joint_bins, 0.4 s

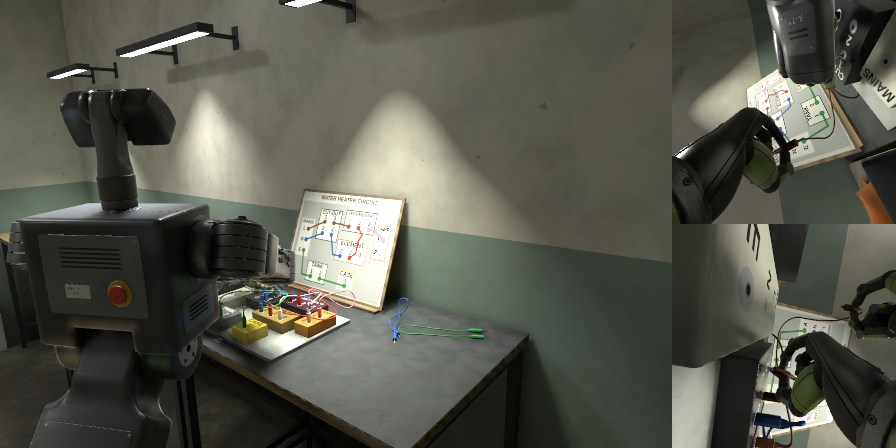R joints 67 -4 -93 60 -2 -95 42, 620 -51 70, 30 -82 -48, 95 24 18, 0, tips 15 35 107, 23 54 109, 7 45 63, -10 43 56, -22 41 51. L joints 71 21 -63 52 123 -40 -132, 722 40 183, 83 -35 -44, 34 93 -11, 0, tips 17 -35 106, 19 -56 108, 7 -45 63, -10 -43 56, -22 -42 51. Torso joints 397. Base. Camera -681 -570 564, 95 22 -21, 22 -97 -4

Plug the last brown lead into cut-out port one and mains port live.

128 124 128 125 128 127 128 0 128 128 128 128 128 128 128 128 128 128 128 128 128 128 128 128 128 128 128 128 128 128 1 128 128 128 128 128 128 128 128 128 128 128 128 128 128 128 128 128 128 128
